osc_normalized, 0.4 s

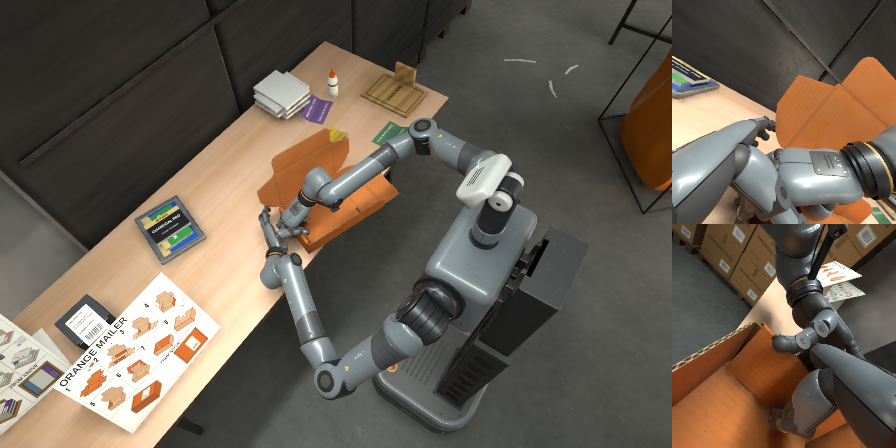R 598 75 926, 14 -3 -99, 27 96 1, 32, tips 17 23 123, 26 70 124, 6 73 124, -15 69 121. L 615 78 990, -1 -96 -27, -100 2 -2, 96, tips 17 33 109, 32 -127 108, 6 -128 110, -20 -127 107. Base. Camera 11 598 2237, 32 -40 -86, -82 -57 -4

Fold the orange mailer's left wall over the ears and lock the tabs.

[0.004, 0.011, -0.008, 0.035, -0.027, -0.001, 0.65, 0.005, 0.044, -0.007, -0.002, -0.031, -0.003, 0.000, -0.023, -0.001, 0.002, -0.025, 0.000, 0.000, 0.000, 0.000, 0.000, 0.000, 0.000, -1.00, 0.000, 0.000, 0.000, 0.000, 0.006, 0.008, 0.000, 0.000, 0.000, 0.000, 0.000, 0.000, 0.000, 0.000, 0.000]
